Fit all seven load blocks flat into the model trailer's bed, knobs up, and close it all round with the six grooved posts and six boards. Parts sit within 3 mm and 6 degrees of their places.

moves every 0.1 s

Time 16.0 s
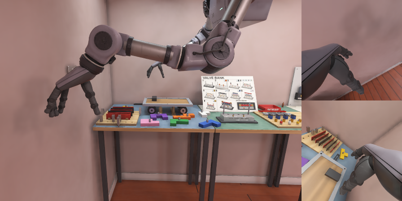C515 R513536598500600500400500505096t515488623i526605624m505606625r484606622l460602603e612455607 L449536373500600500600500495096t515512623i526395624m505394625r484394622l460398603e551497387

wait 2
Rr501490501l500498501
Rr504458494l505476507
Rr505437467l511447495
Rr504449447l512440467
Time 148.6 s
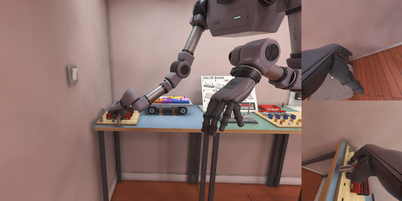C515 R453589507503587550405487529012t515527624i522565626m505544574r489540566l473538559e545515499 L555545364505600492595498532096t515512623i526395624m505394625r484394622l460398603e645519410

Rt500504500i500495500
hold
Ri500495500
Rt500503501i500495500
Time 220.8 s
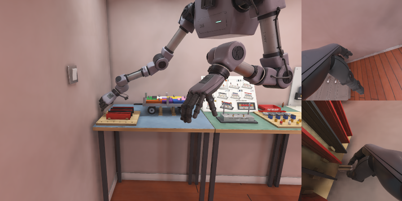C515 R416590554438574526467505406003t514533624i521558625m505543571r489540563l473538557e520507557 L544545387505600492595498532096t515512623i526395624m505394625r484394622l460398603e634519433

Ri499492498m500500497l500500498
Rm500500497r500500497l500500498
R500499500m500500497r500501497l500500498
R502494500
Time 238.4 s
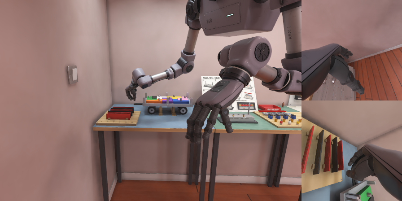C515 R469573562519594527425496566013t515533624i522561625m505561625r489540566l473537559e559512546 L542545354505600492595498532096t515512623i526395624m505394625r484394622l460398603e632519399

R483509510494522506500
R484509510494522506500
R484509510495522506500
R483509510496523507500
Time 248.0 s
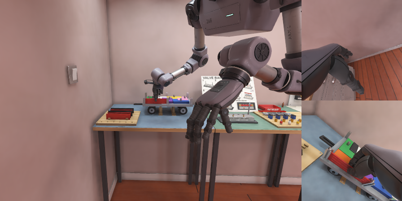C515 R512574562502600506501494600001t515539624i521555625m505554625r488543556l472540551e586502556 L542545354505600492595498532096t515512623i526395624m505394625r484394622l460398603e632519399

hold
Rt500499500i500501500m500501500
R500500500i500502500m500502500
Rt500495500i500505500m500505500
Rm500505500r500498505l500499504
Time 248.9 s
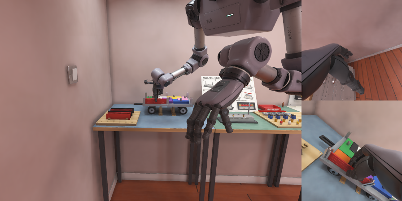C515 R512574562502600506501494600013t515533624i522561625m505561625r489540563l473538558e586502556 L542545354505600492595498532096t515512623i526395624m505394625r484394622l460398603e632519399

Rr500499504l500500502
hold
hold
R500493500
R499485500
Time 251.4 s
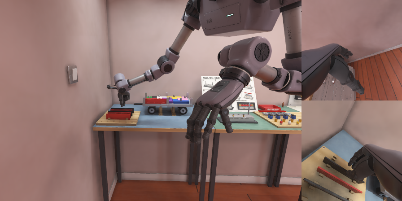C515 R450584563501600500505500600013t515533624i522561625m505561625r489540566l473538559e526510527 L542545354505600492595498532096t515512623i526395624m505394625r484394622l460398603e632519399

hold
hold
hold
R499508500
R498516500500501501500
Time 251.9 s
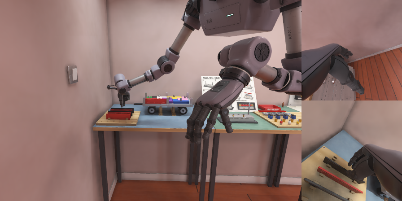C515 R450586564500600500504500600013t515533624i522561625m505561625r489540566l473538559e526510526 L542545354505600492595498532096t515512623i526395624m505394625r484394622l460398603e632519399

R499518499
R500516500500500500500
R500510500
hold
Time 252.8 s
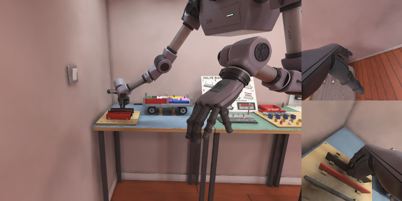C515 R450592563500600500505500600005t515537625i521557625m505557625r489540566l473538559e521509522 L542545354505600492595498532096t515512623i526395624m505394625r484394622l460398603e632519399

Rt500505500i500495500m500495500
Ri500495500m500495500
Rt501505498i500498499m500498498
Rt502510496i500497498m500497497r500500498l500500498
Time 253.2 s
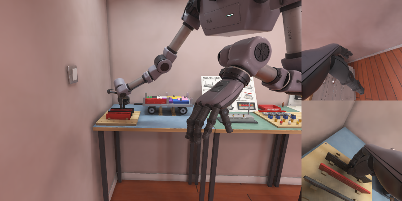C515 R450592563500600500505500600001t514538625i521554626m505554626r489540566l473538559e521509522 L542545354505600492595498532096t515512623i526395624m505394625r484394622l460398603e632519399

Rt502515494i500496497m500495496r500500497
Rt502513495i500495497l500500497
Rt501512496i499493498m500493497r500500497
Rr500500497l500500498
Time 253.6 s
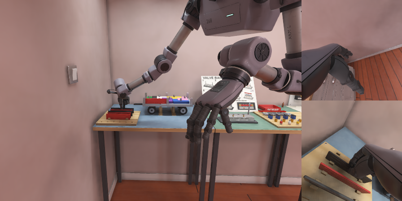C515 R450592563500600500505500600000t515540624i521555625m505555625r489540563l473538556e521509522 L542545354505600492595498532096t515512623i526395624m505394625r484394622l460398603e632519399

Rl500500498
R500499500m500494497r500500497l500500498
R500494500
R500489500r500501497l500501498
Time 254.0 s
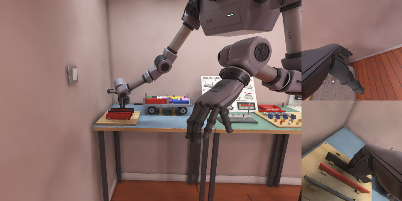C515 R450591563500600500505500600000t515540624i521554625m505554625r489540559l473538554e522509523 L542545354505600492595498532096t515512623i526395624m505394625r484394622l460398603e632519399

R500485500
R500481500
R500475500r500501499l500501498
R500471501
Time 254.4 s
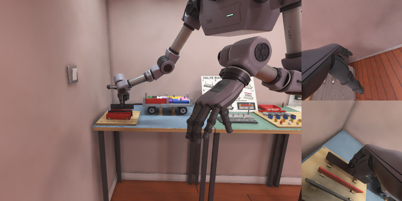C515 R450583563500600500505500600000t515540624i521554626m505554625r488541557l473539552e527510528 L542545354505600492595498532096t515512623i526395624m505394625r484394622l460398603e632519399

R500476501
R499482500r500501499l500501499
R500491500
hold
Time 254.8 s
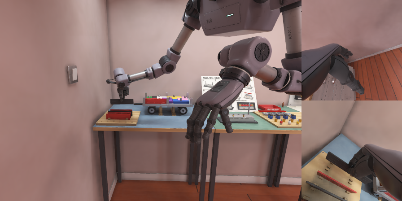C515 R450575563500600500505500600000t515540624i521554626m505554625r488542556l472540551e529510531 L542545354505600492595498532096t515512623i526395624m505394625r484394622l460398603e632519399

hold
hold
R499498498500497500500
R499497496500494500500
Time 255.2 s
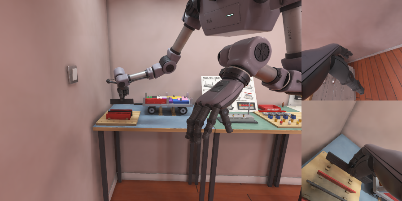C515 R450574563500600500502500600000t515540624i521554626m505554625r488543556l472540550e530510532 L542545354505600492595498532096t515512623i526395624m505394625r484394622l460398603e632519399

R500495495500490500500
R500493494501487500500
R500491492501484501500
R500490491500483501500
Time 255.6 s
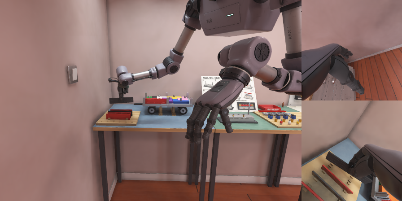C515 R450571560499600501482499598000t515540624i521554626m505554625r488543556l472540550e535511534 L542545354505600492595498532096t515512623i526395624m505394625r484394622l460398603e632519399

R500490491500482500500
R500490491500481500500
R500490490500481501500
R500490490500481501500
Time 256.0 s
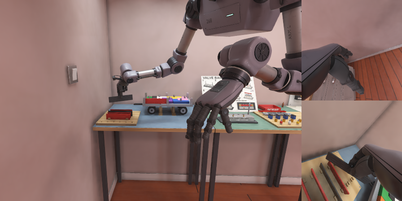C515 R449567555498600501455498589000t515540624i521554626m505554625r488543556l472540550e543512540 L542545354505600492595498532096t515512623i526395624m505394625r484394622l460398603e632519399

R499490490500481500500
R499489491500481500500
R500489490500481501500
R500490491500482501500
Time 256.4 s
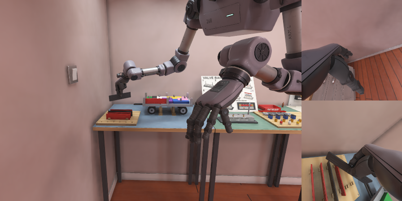C515 R449562551497600501432497573000t515540624i521554626m505554625r488543556l472540550e548510546 L542545354505600492595498532096t515512623i526395624m505394625r484394622l460398603e632519399

R500491491500484501500
R499492493500486501500
R500494495500489500500
R500496497500493500500
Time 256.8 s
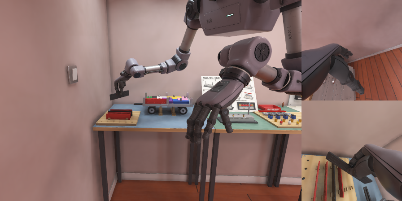C515 R449559549497600501419497559000t515540624i521554626m505554625r488543556l472540550e551507551 L542545354505600492595498532096t515512623i526395624m505394625r484394622l460398603e632519399

hold
hold
hold
B500500496
Rt502513496i499493497m500495498 B500500485
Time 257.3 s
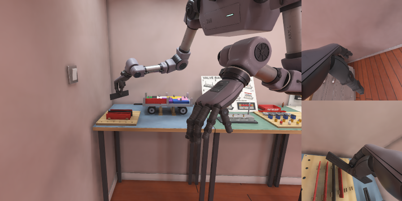C515 R449559549496600501419496558000t515540624i521554626m505554625r488543556l472540550e552507552 L541545354505600492595498531096t515512623i526395624m505394625r484394622l460398603e632519399

R500500500 B500500468
B500500452
B500500441
B500500434
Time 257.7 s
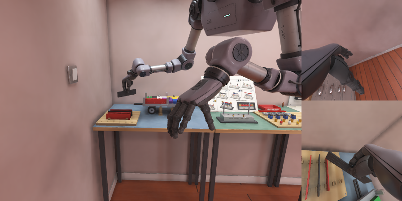C515 R463559567497600501427497568000t515540624i521554625m505554625r488543556l472540550e565507557 L529545362504600491598498519096t515512623i526395624m505394625r484394622l460398603e624519394

B500500431
B500500431
B500501438
B500501446
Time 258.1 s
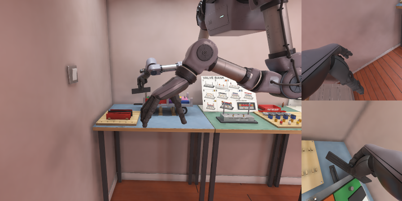C515 R488559591497600502442497581000t515540624i521554625m505554625r488543556l472540550e586507560 L512545377502600490600498499096t515512623i526395624m505394625r484394622l460398603e611519390

B500500461
B500500477
hold
hold
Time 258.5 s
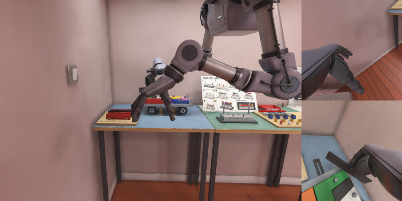C515 R499559599497600502449497586000t515540624i521554625m505554625r488543556l472540550e594507561 L506545383501600490600498491096t515512623i526395624m505394625r484394622l460398603e606519388

hold
hold
hold
hold
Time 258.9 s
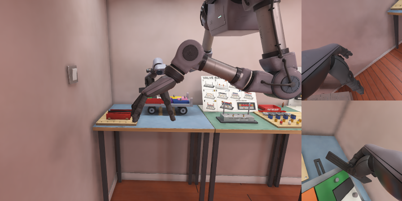C515 R499559598497600502449497586000t515540624i521554625m505554625r488543556l472540550e594507560 L506545383501600491600498491096t515512623i526395624m505394625r484394622l460398603e607519388

R499500499500497500500
R499500497500494500500
R498500496500490500500
R497501494500487501500
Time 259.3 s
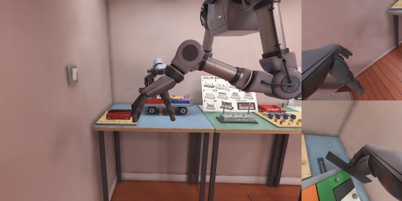C515 R498559597497600502440496580000t515540624i521554625m505554625r488543556l472540550e595506561 L506545383501600491600498491096t515512623i526395624m505394625r484394622l460398603e607519388

R497500493500484501500
R497500492500483501500
R496500492500481501500
R496501492500481501500
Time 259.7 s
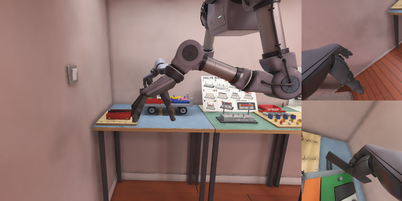C515 R496559593495600502421495561000t515540624i521554625m505554625r488543556l472540550e599503564 L506545383501600491600498491096t515512623i526395624m505394625r484394622l460398603e607519388

R496501492500481500500
R496500492500482500500
R496500492500482501500
R496501492500481501500
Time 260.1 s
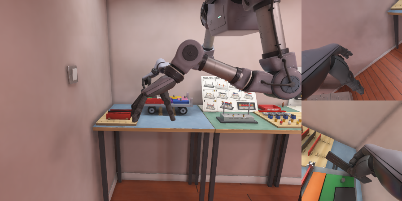C515 R495560590494600501407495537000t515540624i521554625m505554625r488543556l472540550e600500568 L506545383501600491600498491096t515512623i526395624m505394625r484394622l460398603e607519388

R496500492500482501500
R496500492500482501500
R497500493499483501500
R497500494499486500500
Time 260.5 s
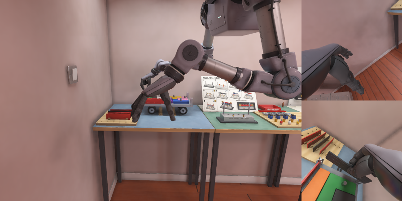C515 R493560586493600499401493512000t515540624i521554625m505554625r488543556l472540550e599497571 L506545383501600491600498491096t515512623i526395624m505394625r484394622l460398603e607519388

R498500496500490500500
R498500497500493500500
hold
hold
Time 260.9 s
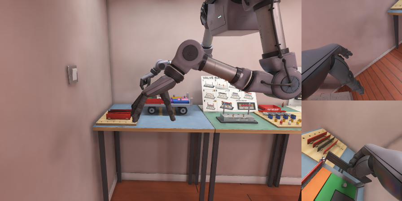C515 R492560585493600498400493503000t515540624i521554625m505554625r488543556l472540550e598496572 L506545383501600491600498491096t515512623i526395624m505394625r484394622l460398603e607519388

hold
hold
R500500500
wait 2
R500502499501500501500
R501503499502499501500
R501505499
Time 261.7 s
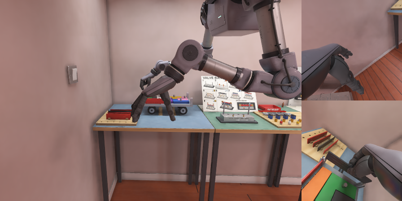C515 R492561585493600500400493502000t515540624i521554625m505554625r488543556l472540550e598497571 L506545383501600490600498491096t515512623i526395624m505394625r484394622l460398603e607519388

R500506500501500500500
R500506500
R500507500
R500509500
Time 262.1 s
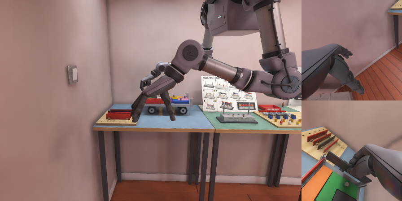C515 R492564585493600500400493503000t515540624i521554625m505554625r488543556l472540550e598499569 L506545383501600490600498491096t515512623i526395624m505394625r484394622l460398603e607519388

R500511500
R500514500
R500515500
R500514500
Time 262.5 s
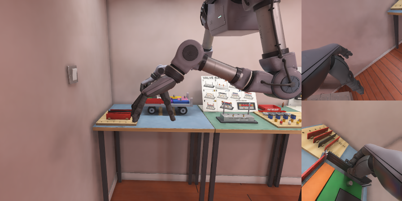C515 R492570585493600500400493503000t515540624i521554625m505554625r488543556l472540550e596502566 L506545383501600490600498491096t515512623i526395624m505394625r484394622l460398603e607519388

R500513500
R500511500
R500508500
R500503500
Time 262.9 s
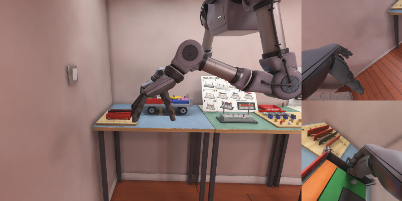C515 R492574585492600500400492503000t515540624i521554625m505554625r488543556l472540550e595505563 L506545383501600490600498491096t515512623i526395624m505394625r484394622l460398603e607519388

hold
hold
R500501500t501509497i500495498m500496498
R499501500t500503499i500498499m500499499
Rt500499500i500501500m500501500
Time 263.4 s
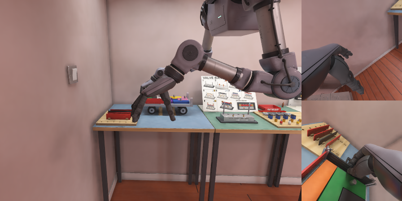C515 R492574585492600500400492503000t515540624i521555625m505555625r488543556l472540550e595505563 L506545383501600491600498491096t515512623i526395624m505394625r484394622l460398603e607519388

R499501500
R499500500t500499500i500501500m500501500
R498500500i500501500m500501500
Rt500497500i500503500m500503500
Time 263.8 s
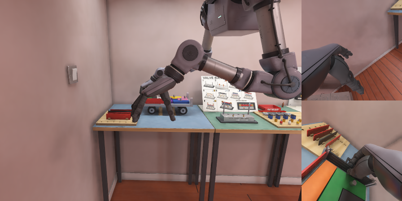C515 R492574585493600500400493503003t515538625i521556625m505556625r488543556l472540550e594505563 L506545383501600491600498491096t515512623i526395624m505394625r484394622l460398603e607519388

Rt500494500i500505500m500505500r500499503l500499503
Rt501494499r500498506l500499504
Rt501497500r500497507l500499504
Rt500498500r500499506l500499505
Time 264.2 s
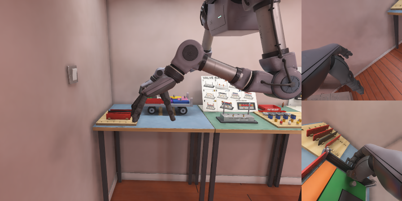C515 R491574585492600500400492503013t515533624i522561625m505561625r489540561l473539554e594505563 L506545383501600491600498491096t515512623i526395624m505394625r484394622l460398603e607519388

R501499500r500500504l500499504
R501493500r500500503l500499504
R500485499500499500500
R498476497500496500500t500501500r500500501
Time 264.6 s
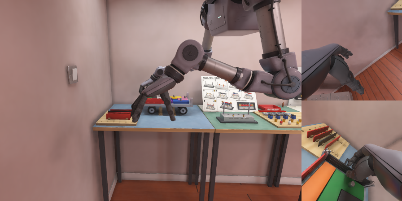C515 R492571585493600500400493502014t515532624i522561625m505561625r489540566l473538559e595504565 L506545383501600491600498491096t515512623i526395624m505394625r484394622l460398603e607519388

R497471495500493499500
R496474493500490499500
R495479490500486499500
R495487488500483499500
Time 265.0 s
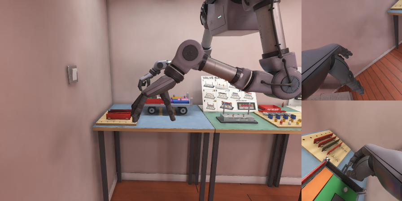C515 R490560582494600500401494488013t515533624i522561625m505561625r489540566l473538559e595497571 L506545383501600491600498491096t515512623i526395624m505394625r484394622l460398603e607519388

R494493487500482499500
R494497487500483499500
R494500486500483499500
R494503488500484499500
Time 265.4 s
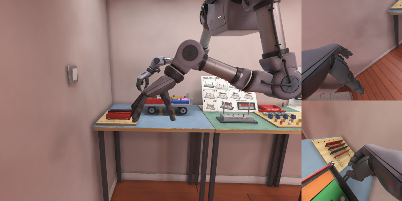C515 R488558576495600499408495462013t515533624i522561625m505561625r489540566l473538559e590497572 L506545383501600490600498491096t515512623i526395624m505394625r484394622l460398603e607519388

R495506490499487499500
R496509493499491499500
R498510496500495499500
R500507498
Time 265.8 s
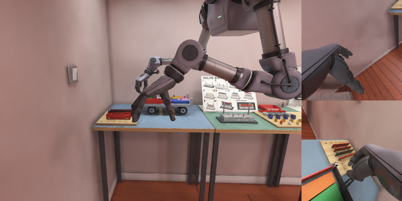C515 R486562573497600498414496449013t515533624i522561625m505561625r489540566l473538559e585501569 L506545383501600490600498491096t515512623i526395624m505394625r484394622l460398603e607519388

hold
R500500501
hold
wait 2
B500499504
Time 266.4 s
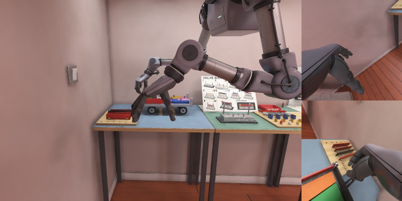C515 R486562573497600498414496449013t515533624i522561625m505561625r489540566l473538559e584501568 L506545383501600491600498491096t515512623i526395624m505394625r484394622l460398603e607519388

B499494515
B498488531
B497482547
B496478559
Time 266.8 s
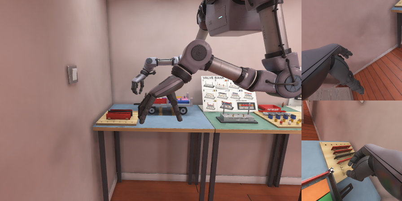C515 R478563568497600498419496442013t515533624i522561625m505561625r489540566l473538559e576501571 L513545380502600491600498499096t515512623i526395624m505394625r484394622l460398603e613519394

B496475567
B496473569
B496474568
B496476563
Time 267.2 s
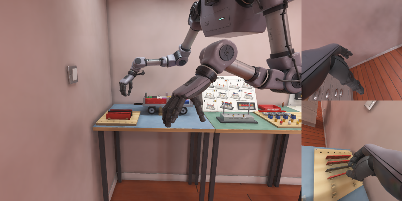C515 R459562553498600498432497427013t515533624i522561625m505561625r489540566l473538559e554501576 L531545377504600492598498520096t515512623i526395624m505394625r484394622l460398603e627519410

B497480554
B498485541
B499491525
B499496509
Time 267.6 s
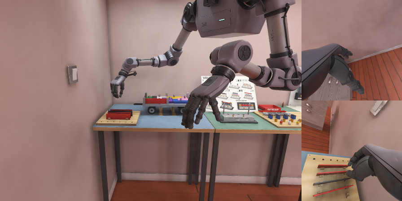C515 R448562542498600497442497418013t515533624i522561625m505561625r489540566l473538559e540501577 L543545376505600492595498532096t515512623i526395624m505394625r484394622l460398603e634519421

hold
hold
hold
hold
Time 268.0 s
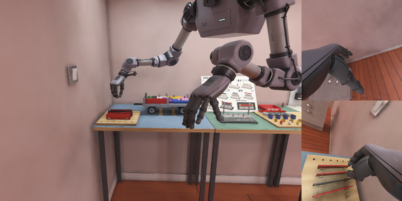C515 R448562542498600497442496418013t515533624i522561625m505561625r489540566l473538559e540501577 L543545376505600492595498532096t515512623i526395624m505394625r484394622l460398603e633519422

hold
R500503498500497500500
R500508495500494500500
R500513492501491500500
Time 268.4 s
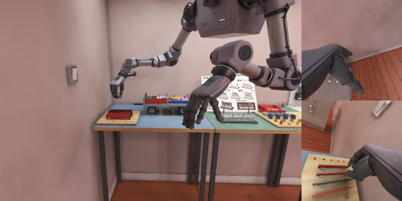C515 R448564541498600497446496416013t515533624i522561625m505561625r489540566l473538559e539502575 L543545376505600492595498532096t515512623i526395624m505394625r484394622l460398603e633519422

R500517490501488499500
R500521487501485499500
R499523485501483500500
R500524485501481500500
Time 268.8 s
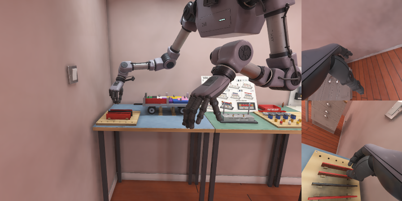C515 R448573536499600498465498407013t515533624i522561625m505561625r489540566l473538559e533506565 L543545376505600492595498532096t515512623i526395624m505394625r484394622l460398603e633519422

R500524485501481500500
R500521487502484500500
R500518488502486499500
R500513492501490499500
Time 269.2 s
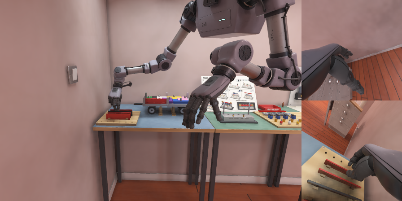C515 R448582530500600500489500401013t515533624i522561625m505561625r489540566l473538559e524507552 L544545376505600492595498532096t515512623i526395624m505394625r484394622l460398603e633519422

R500508494501493500500
R500504498
R500502499500499500500
hold
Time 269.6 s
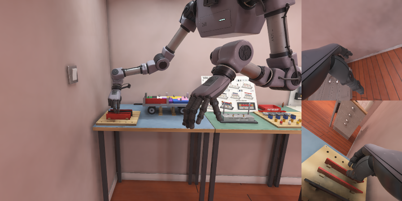C515 R448584528500600500495500400013t515533624i522561625m505561625r489540566l473538559e521507549 L544545376505600492595498532096t515512623i526395624m505394625r484394622l460398603e633519422

hold
hold
R501507501
R501515501
